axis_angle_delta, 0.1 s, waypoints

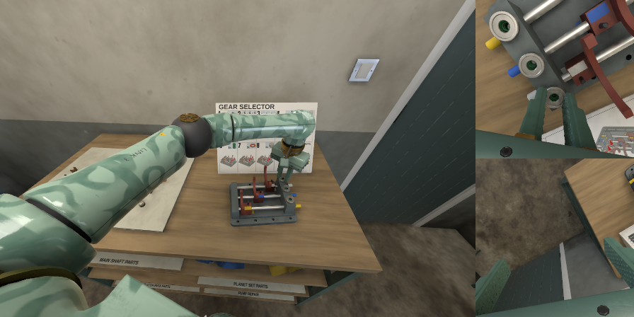R 516 -368 481, 0 0 -100, 0 100 0, 110. L 560 17 94, -1 1 -100, 34 94 0, 20. Base. Camera 137 30 525, 70 27 -66, 36 -93 0

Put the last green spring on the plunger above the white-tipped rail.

right position: 0.0 0.0 0.0; rotation: -0.37 -0.93 -0.04 0.2
left position: 0.0 0.0 0.0; rotation: -0.71 -0.69 -0.11 0.7; gripper: 2.5
base: 0.0 0.0 0.0
